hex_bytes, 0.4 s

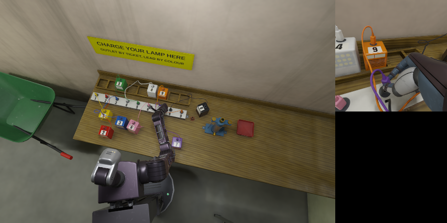R -74 1311 570, -34 83 44, 79 0 61, 2, tips 13 29 105, 13 50 106, 6 38 53, -9 35 47, -18 35 43. Base. Camera 1387, -1 93 37, 100 1 0

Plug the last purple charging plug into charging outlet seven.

7F47EF80E82B8EF7FAFFF800800800800800800800800800800800800800800800800800800
